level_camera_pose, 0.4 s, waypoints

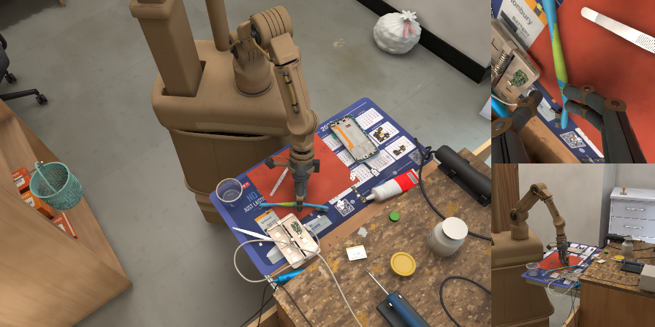R 42 956 465, -4 93 -36, 10 36 93, 23, tips 0 -41 122, 10 -3 115, -10 -3 115. Camera 981, -9 85 51, 99 10 0
R511739366496593464510536593023t500500500i500500500m500500500

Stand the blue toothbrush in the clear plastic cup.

R511743366496593464510536593024
